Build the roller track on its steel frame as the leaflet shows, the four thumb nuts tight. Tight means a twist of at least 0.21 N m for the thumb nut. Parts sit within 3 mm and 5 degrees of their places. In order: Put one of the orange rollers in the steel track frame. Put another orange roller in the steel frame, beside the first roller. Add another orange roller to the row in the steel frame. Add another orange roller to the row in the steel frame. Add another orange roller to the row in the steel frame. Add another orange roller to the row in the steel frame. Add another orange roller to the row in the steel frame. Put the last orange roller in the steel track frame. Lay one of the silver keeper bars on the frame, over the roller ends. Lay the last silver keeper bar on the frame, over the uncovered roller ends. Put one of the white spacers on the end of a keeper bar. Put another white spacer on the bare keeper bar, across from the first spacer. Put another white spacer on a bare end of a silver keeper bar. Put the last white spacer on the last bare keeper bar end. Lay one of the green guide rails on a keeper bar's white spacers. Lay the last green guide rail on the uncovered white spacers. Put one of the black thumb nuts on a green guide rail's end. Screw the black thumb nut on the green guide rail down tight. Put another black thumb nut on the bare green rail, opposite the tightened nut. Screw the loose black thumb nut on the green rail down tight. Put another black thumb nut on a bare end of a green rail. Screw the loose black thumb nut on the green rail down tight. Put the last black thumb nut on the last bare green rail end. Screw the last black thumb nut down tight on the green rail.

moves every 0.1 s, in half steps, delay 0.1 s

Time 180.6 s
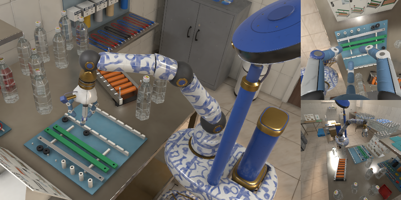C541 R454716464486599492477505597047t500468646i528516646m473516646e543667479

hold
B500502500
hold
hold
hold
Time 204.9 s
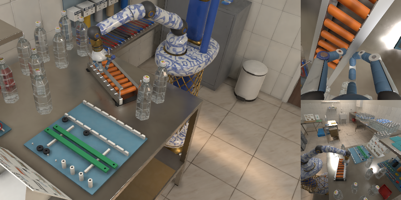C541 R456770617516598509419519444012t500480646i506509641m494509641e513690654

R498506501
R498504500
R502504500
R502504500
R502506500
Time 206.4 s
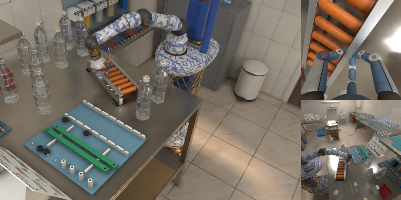C541 R456784617522596514421526445012t500479646i506509641m494509641e508700651

R500514500
hold
hold
R500504500t500521489i489490491m511490491
R500506500t500509495i501497499m499497499
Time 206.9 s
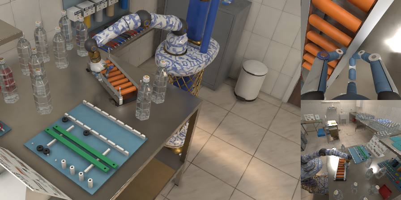C541 R456786617522597514421526445011t500479646i506509641m494509641e508702650

Rt500494499i516506504m484506504
Rt500490500i521509506m479509506
R502502500t500489501i524509507m476510507
R502494500t500493501i513504503m486505503
R500476500t500498500i504501501m496500501
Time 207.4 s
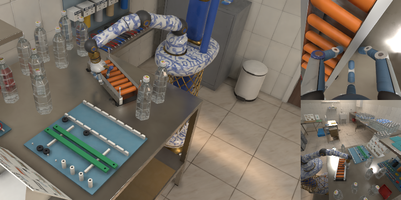C541 R456787617522597514421526445047t500468647i527516647m473517647e508703650

R502454500
R510422502498492500500t500501500
R521396505494482499500i499499500
R543388509492472498500
R565392510493466496500
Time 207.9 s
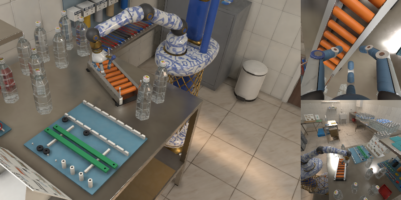C541 R459769617521597513426524438048t500468647i528516647m472516647e511694653

R588400512492462498500
R603416516490460498500
R613430518491458496500
R621440520491454496500
R625452519491454496500
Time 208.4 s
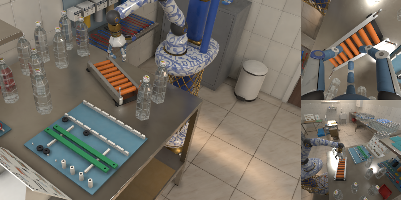C541 R484746621517598511454518413048t500468647i528516647m472516647e531668664

R629462518493456496500
R629470518492458498500
R628476518492460498500
R627480520495466497500
R619486518497472497500
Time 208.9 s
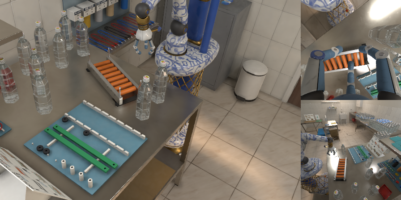C541 R518737625514599509490510401048t500468647i528516647m472516647e554654682

R591494515499480498500
R562498509499488498500
R530500504
hold
hold
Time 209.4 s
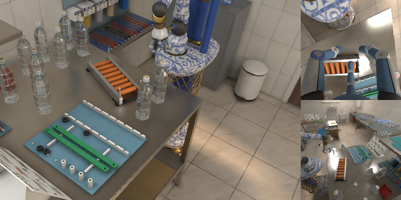C541 R535736628513599509503509400048t500468647i528516647m472516647e564652692

R500500500500498498500
hold
hold
hold
B500501500
B499504499
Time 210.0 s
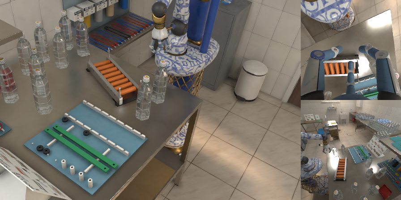C541 R536736628514599509504509400048t500468647i528516647m472516647e564652692

B498508497
B497512496
B496515495
B495518493
B495521492
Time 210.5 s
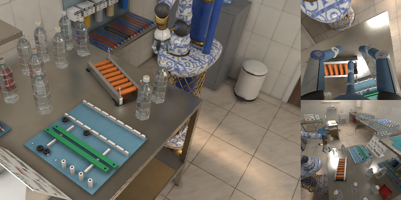C541 R540736626514599509502509400048t500468647i528516647m472516647e568652690

B494524491
B493526490
B492530489
B491532488
B491535487
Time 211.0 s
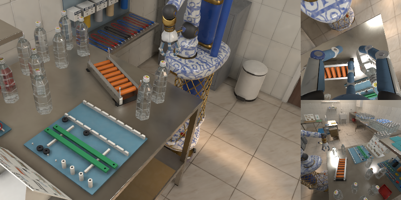C541 R552736621515599508498509400048t500468647i528516647m472516647e583652683

B491537487
B490539486
B489541485
B489542484
B489544484
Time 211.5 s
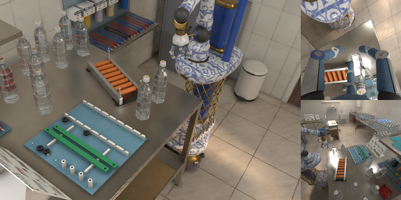C541 R565736615515599508493509401048t500468647i528516647m472516647e598652676

B489546484
B488547483
B488547482
B488548482
B488547483
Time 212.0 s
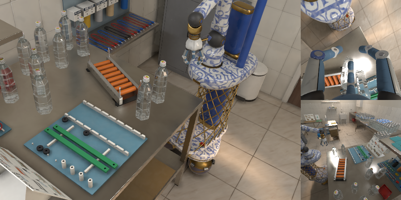C541 R582736605515599507487509401048t500468647i528516647m472516647e618652665

B488548483
B488547483
B488548482
B489546483
B489545483
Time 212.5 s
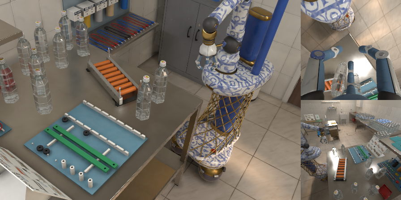C541 R601736593516599506480509402048t500468647i528516647m472516647e643652649

B489544484
B489542485
B489540485
B490539485
B491537487
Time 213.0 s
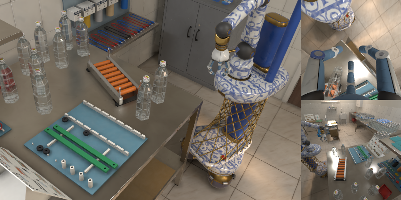C541 R615736583516599505474509404048t500468647i528516647m472516647e661652636

B491535488
B491533488
B492530489
B493527490
B494524491
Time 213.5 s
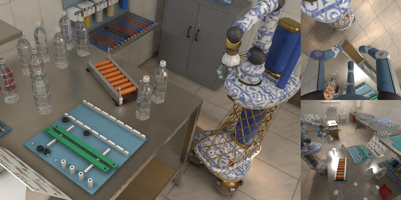C541 R625736575516599504471509405048t500468647i528516647m472516647e671652627

B495521492
B495518493
B496514495
B497511496
B498508497
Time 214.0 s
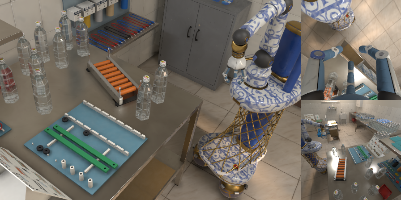C541 R631736570516599504468509406048t500468647i528516647m472516647e680652619

B499505498
hold
B502504496
B505509490
B508515484
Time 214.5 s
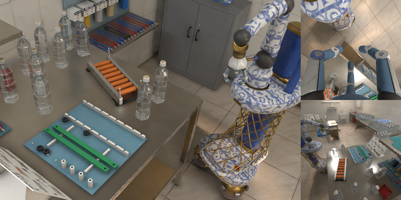C541 R631736569516599503467509406048t500468647i528516647m472516647e681652618

B511521479
B515526473
B517531468
B520536462
B523541456
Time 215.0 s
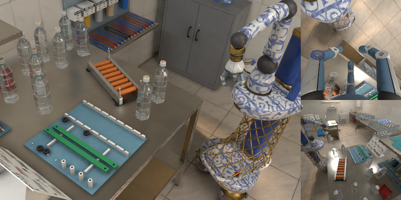C541 R625736560517599502458509410048t500468647i528516647m472516647e680652606

B526544453
B528548449
B530552445
B532555442
B534558439
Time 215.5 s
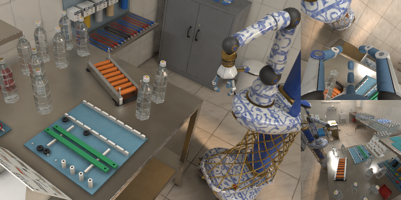C541 R611736544517599498440509420048t500468647i528516647m472516647e673652576

B536560436
B537561435
B538564433
B538564432
B538563432
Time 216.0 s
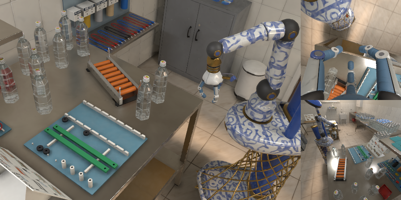C541 R593736531516599495424509435048t500468647i528516647m472516647e662652551

B539564431
B537563433
B537563434
B536560436
B535558438
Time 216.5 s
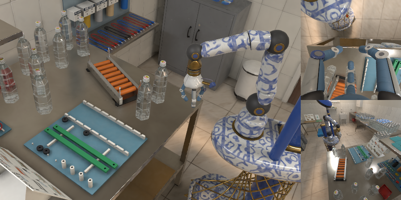C541 R569736521514599491411509456048t500468647i528516647m472516647e641652524

B533556441
B530552445
B528549448
B526545453
B524541457
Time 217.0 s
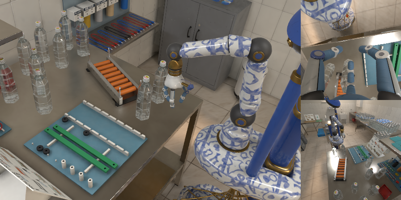C541 R548736518512599488403509476048t500468647i528516647m472516647e618652506

B521536461
B517531467
B515527472
B512522478
B508516484
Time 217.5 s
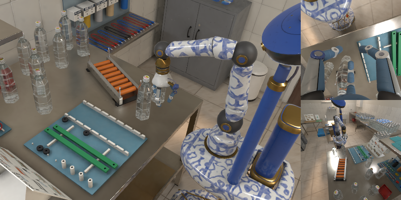C541 R535736519510599487401509488048t500468647i528516647m472516647e602652497

B505510490
B502504495
hold
hold
hold
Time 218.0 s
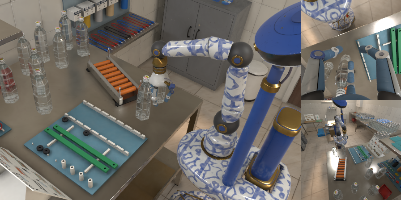C541 R532736519510599486401509491048t500468647i528516647m472516647e598652495

hold
hold
R487506484500494502500
R471512468500488502500
R452522446499476504500
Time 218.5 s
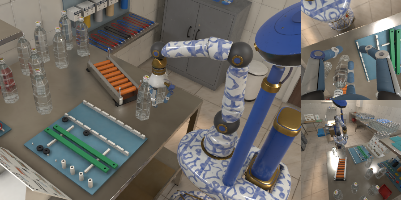C541 R530737517510599487401508488048t500468647i528516647m472516647e597652495

R438530427499466506500
R427534415500454508500
R423536412499446510500
R422538410499438512500
R422540408499434512500
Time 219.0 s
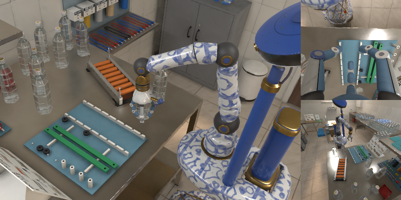C541 R512745497509599490413503451048t500468647i528516647m472516647e585654497

R422540408499432512500
R422542410499430512500
R422542410501428511500
R424544410501430511500
R424546410501430511500
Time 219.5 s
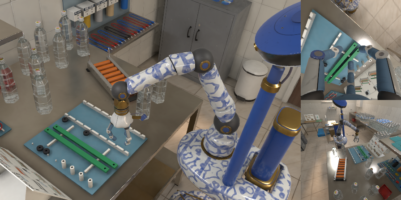C541 R491756473506600495460498409048t500468647i528516647m472516647e564663497

R421548412501432511500
R423550414502436509500
R427554413502440507500
R433560421502450507500
R441562433502460507500
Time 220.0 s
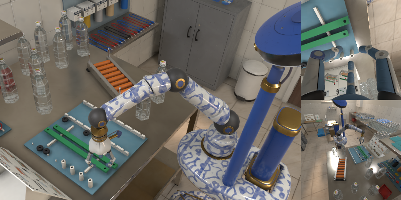C541 R471770451503600499517498401048t500468647i527516647m472516647e541681488

R458554454503472505500
R477542476501484504500
R490522491499492504500
hold
hold
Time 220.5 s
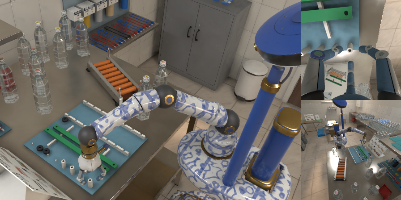C541 R463781442500600500535500406048t500468647i527516647m472516647e532696480

hold
hold
R496510501502502500500t500505500i495497500m505497500
R492522500502504500500
R494532500t500501499i498499499m502499499
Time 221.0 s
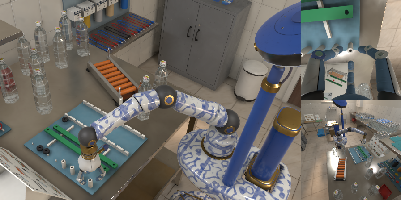C541 R463782442500600501534500406043t500471647i525514647m474515647e532697480

R498532501t500507498i492495497m508495497
R500528502t500502500i499500500m501499500
R500524500t500505499i494497498m506497498
R500514500t500499501i502502501m498502501
hold
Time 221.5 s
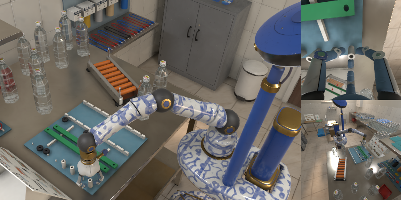C541 R462790442500600501533501406030t500476646i519511645m480511645e530701479

Rt500498501
hold
Rt500503500i499499500m502499500
Rt500508500i493496500m507496500
Rt500504500i497498500m503498500
Rt500506498i491495497m508495497
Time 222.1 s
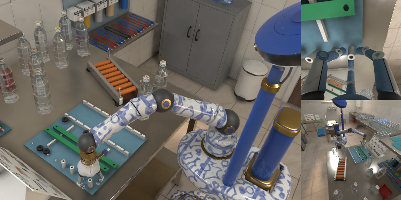C541 R462790442500600501533501406026t500480647i519511646m481511646e530701479

Rt500502500i499499500m501499500
Rt500504501i497498501m503498501
Rt500503501
Ri497498500m503498500
Rt500507496i491495495m509495495
